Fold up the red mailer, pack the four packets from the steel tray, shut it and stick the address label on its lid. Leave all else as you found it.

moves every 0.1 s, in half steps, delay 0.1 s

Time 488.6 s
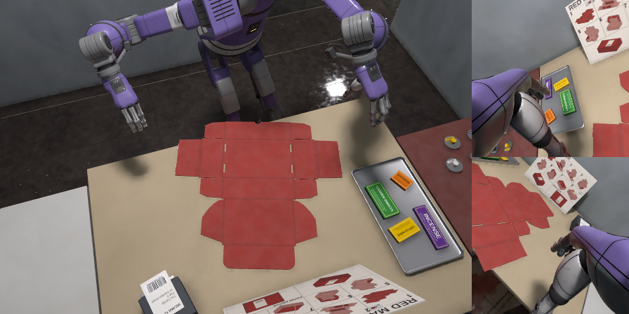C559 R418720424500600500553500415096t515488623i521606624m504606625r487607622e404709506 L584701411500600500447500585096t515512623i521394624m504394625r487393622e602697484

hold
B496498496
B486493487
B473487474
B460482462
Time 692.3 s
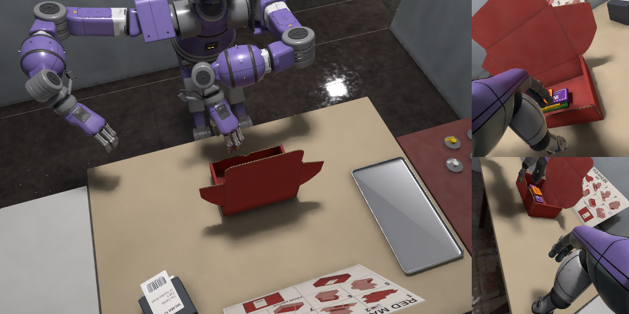C559 R392729408500600500588500452075t515502624i521591625m504591625r487593622e353684488 L486738409502600497440503580060t515491624i521416626m504416625r488415622e542685455

hold
hold
hold
hold
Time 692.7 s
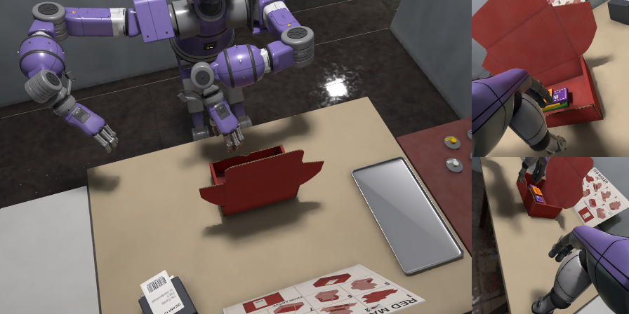C559 R393729408500600500588500452075t515502624i521591625m504591625r487593622e352684487 L486738409502600497440503580060t515491624i521416626m504416625r488415622e541685455

R527500476508512488500t500503500i500497500m500498500r500498500 L540496498493504511500t500497500m500502500r500502500
R556500455515524477500t500508500i500491500m500492500r500492500 L582490497487508524500t500495500i500506499m500505500r500505500
R571502443520528472500t500512500i500487500m500488500r500488500 L606488498485510531500t500495500i500510499
R571500445520528472500t500512500i500487500m500488500r500488500 L604490499486510529500t500495500i500505500m500505500r500505500
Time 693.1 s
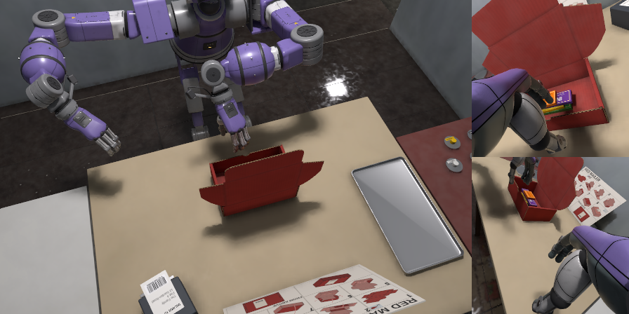C559 R398729403508600505584496445069t515504624i521588625m504589625r487590622e353690482 L493737409494600493442503581056t515489624i521417626m504418625r488417622e553686459

R567502444518530472500t500511500i500495500m500494500r500490500 L602490499484508529500t500496500i500505500m500505500r500505500e626526592
R567500444518530472500t500503500i500496500m500495500r500495500 L602490497484508529500t500496500m500505500r500505500e613528603
R571500445518528472500t500502500m500496500r500497500 L603490495484510529500t500501500i500501500m499500500e599534610
R571500445518528472500m500499500 L603490493484510529500t500496500i500503500m500501500e582534611
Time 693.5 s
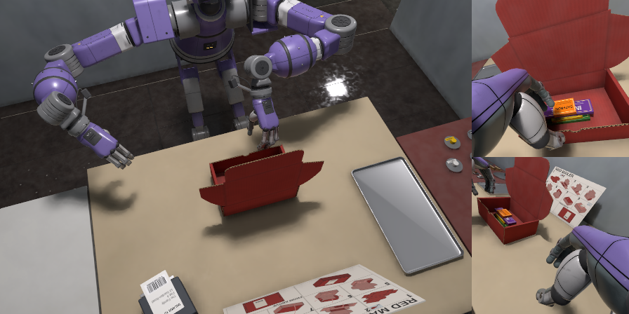C559 R413729392530594515569489428045t515517624i521577625m504577625r487576622e358711466 L514735408473595483447500585044t515483624i521425625m504424625r488424622e579692477

R569502444518530472500t501511498i500494499m500498499 L605490489483510531500t500498500i500501500m500501500e567532611
R568502448518530472500t500501500i500499500m499500500 L603492486485508531500t500495500i500502500e548528598
R570504447518530472500t500508499i500495500m500496500 L609492482485508531500t500499500i500499500e538524591
R568502446518530472500t500496501i500503501m500500501 L608492475484510529500
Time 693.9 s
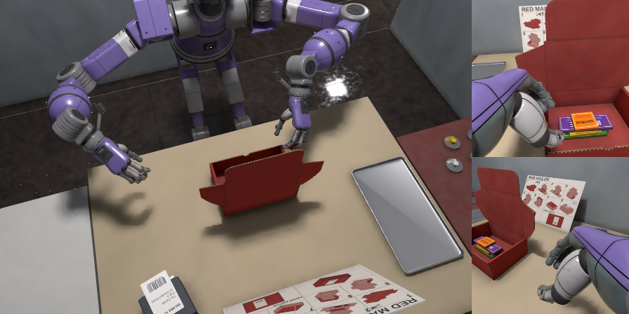C559 R429729381552583519550488414035t515523624i521572625m504575625r487575622e367719456 L534732406452584476454499589039t515481624i521427625m504425625r488425622e593698500

R568504446518530472500 L609492472484510529500
R571504445518528472500i500503500 L607492465484510529500
R576502440516524473500 L598492452484510527500
R581502431515518477500 L582494435485514523500
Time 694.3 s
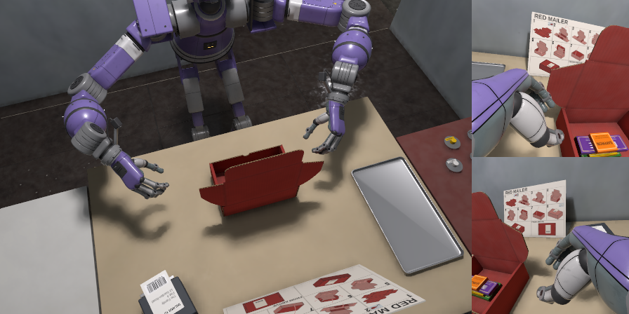C559 R444728370571568517530493405040t515520624i521574626m504574625r487575622e375725449 L556730400434569471460500592039t515480624i521426625m504426625r488425622e596702510

R581502422510504486500 L543496416490518516500
R572502424503492495500 L506498408496518507500
R544500454501490498500 L490498439499512502500
R517498484498496499500 L492498477
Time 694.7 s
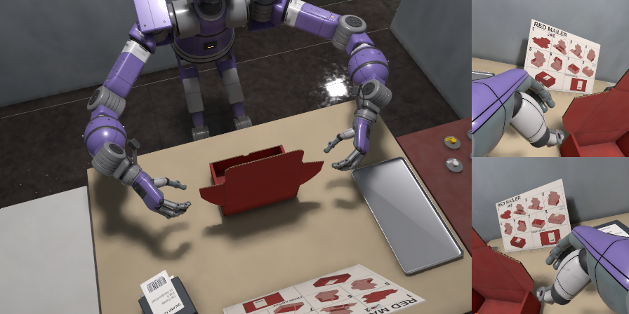C559 R461728355579559519525498403040t515519624i521574625m504574626r487575622e394726436 L566729385423559475471502596039t515480624i521426625m504426625r488425622e590709494

L500498500
hold
hold
hold
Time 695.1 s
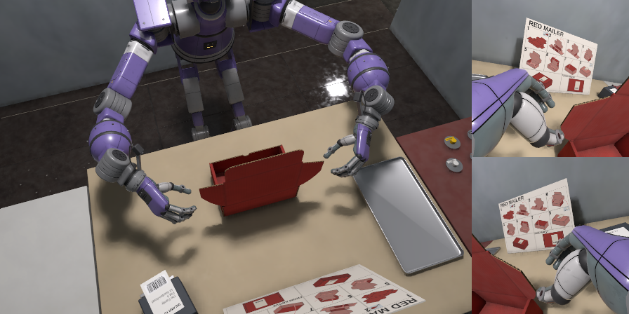C559 R463728353579558520527497404040t515519624i521574625m504574626r487575622e397725434 L566728382422559477473503596039t515480624i521426625m504426625r488425622e588709490

hold
hold
R498500499
hold
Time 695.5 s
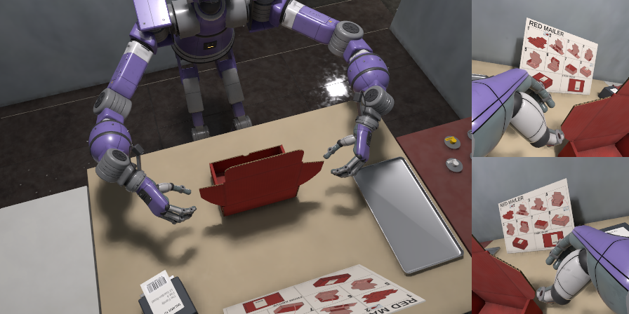C559 R463728353579559520527497404040t515519624i521574625m504574626r487575622e397725434 L566728382422559477473503596039t515480624i521426625m504426625r488425622e588709490

hold
hold
R522500512502508501500 L481500495
R545500525502518501500e475512514 L458500489500498500500e499490496
R558502532502522501500 L444500485502496501500
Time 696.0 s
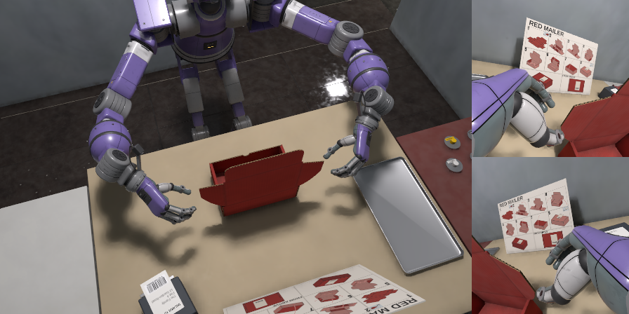C559 R464728354579559519525498403040t515519624i521574625m504574626r487575622e396725435 L565728382422559477473502596039t515480624i521426625m504426625r488425622e588709490

R554500531502520499500t500504500i500498500m500497500r500497500 L450498486t500497500i500503500m500503500r500503500
R537498518501512498500t500506500i500495500m500495500r500495500 L467498491t500495500i500505500m500505500r500505500
R515500506m500495500r500495500 Lm500505500r500505500
Rt500505500i500495500m500494500r500495500 Lt500495500i500505500m500505500r500505500
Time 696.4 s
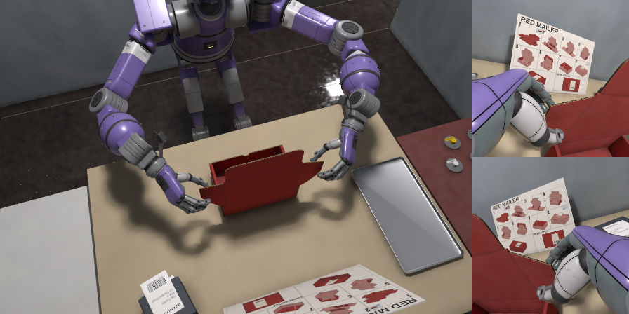C559 R474728359581558509512499401035t515522625i521572625m504572626r487573622e393728437 L555728379423559476471501596035t515478624i521428625m504428625r488428622e587707488

Rt499504500i500495500m500494500r500495500 Lt500496500i500505500m500505500r500505500
Rt499504500i500495500m500494500r500495500 Lt500496500i500505500m500505500r500505500
Rt500504500i500495500m500494500r500495500 Lt500495500i500505500m500505500r500505500
Rt500505500i500495500m500494500r500495500 Lt500495500i500505500m500505500r500505500
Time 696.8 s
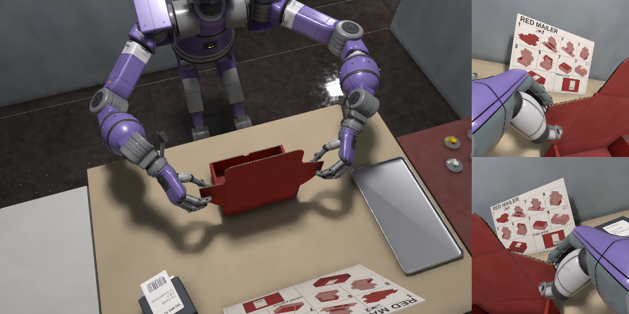C559 R475728359581558509512498401022t515528624i521566625m504564626r487566622e393728437 L555728379423559476471502596023t515473625i521435625m504435625r488434622e587707488

Ri500495500m500494500r500495500 Lt500495500i500505500m500505500r500505500
Rt500505500i500495500m500494500r500495500 Lt499495500i500505500m500505500r500505500
Rt500505500i500495500m500494500r500495500 Lt499495500i500505500m500505500r500505500
Rt500505500i500495500m500494500r500495500 Lt500495500i500505500m500505500r500505500
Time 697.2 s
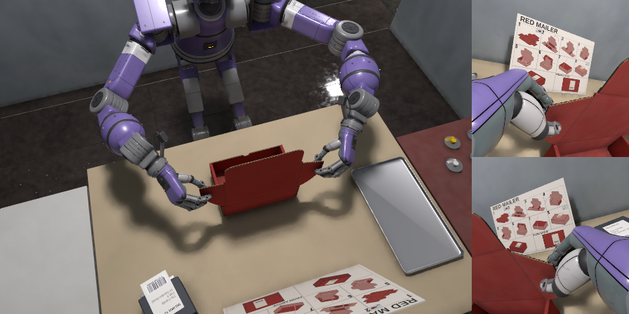C559 R474728359581558509512498401011t515533625i521560625m504557626r487560622e393728437 L555728379423559476471501596011t515467625i521441625m504441625r488440622e587707488

Rt500505500i500495500r500495500 Lt500495500i500506500m500505500r500505500
Rt500505500i500494500m500499499r500495500 Lt500495500i500506500m500505500r500505500
Rt500502500i500498500m500498499r500494500 Lt500495500m500504500r500504500
Rt501512495i500494497m500495497r500494500 Lt501489496i500506497m500503498r500505500
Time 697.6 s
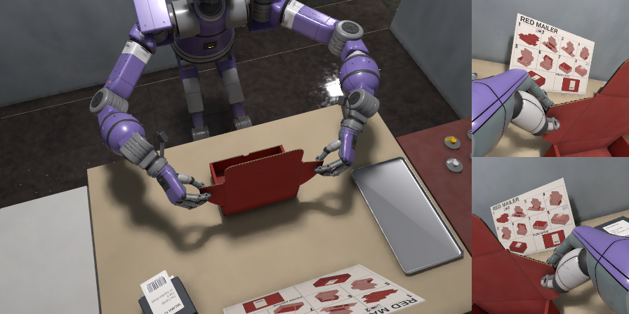C559 R474728359581558509512498401001t515538625i521554626m504553626r487554622e393728437 L555728379423559476471502596001t515462625i521446626m504446626r488446622e587707488

Rt503523490i499488494m500491496 Lt503477489i499512494m500505496r500504498
Rt504530485i499484492m501490495r501495497 L498502499t504468483i499516491m500508495r501506497
Rr501494497 Lt504470485
Rt503529485i498484492m501490495 Lt504470485i500518492m501508496r501504498
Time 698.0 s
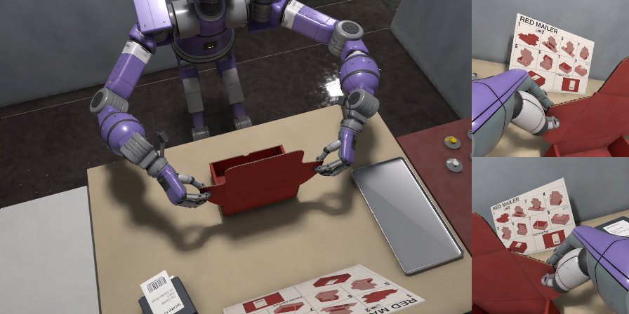C559 R475728359581558509512498401000t516539624i522552625m504551625r487549622e393728437 L555728379423559476471502596000t515460624i519448625m504448625r487449622e587707488

Rt502530485r501497499
Rm500491496r501496499
R499498502500502500500r501496498 L499500502500496500500
R500500508500510500500 L495500511500482500500
